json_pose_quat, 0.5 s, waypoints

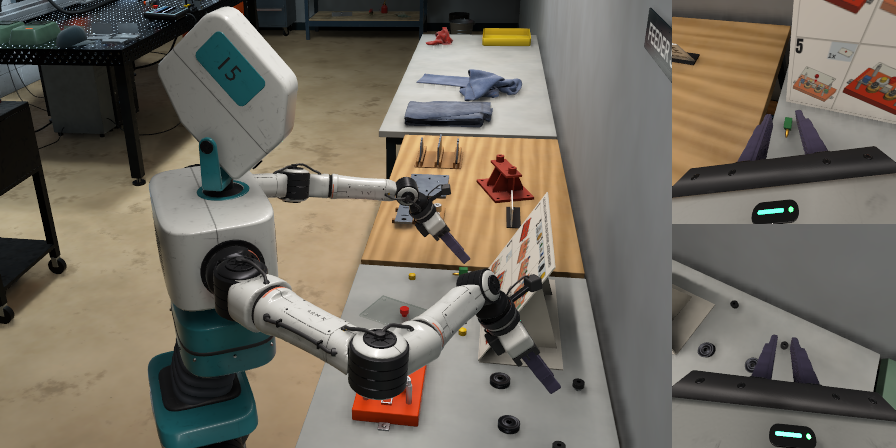R 590 -375 172, 56 -11 -82, -19 -98 0, 25. L 754 312 75, 61 -9 -79, -14 -99 0, 43. Base. Camera -121 -1372 1059, 26 87 -43, 95 -31 -3
{"right": {"position": [0.590, -0.375, 0.172], "rotation": [0.030, 0.950, -0.093, 0.296], "gripper": 0.025}, "left": {"position": [0.754, 0.312, 0.075], "rotation": [0.022, 0.944, -0.067, 0.323], "gripper": 0.043}, "base": [0.000, 0.000, 0.000]}

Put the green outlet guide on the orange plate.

{"right": {"position": [0.592, -0.379, 0.160], "rotation": [0.033, 0.949, -0.100, 0.297]}, "left": {"position": [0.753, 0.312, 0.074]}}
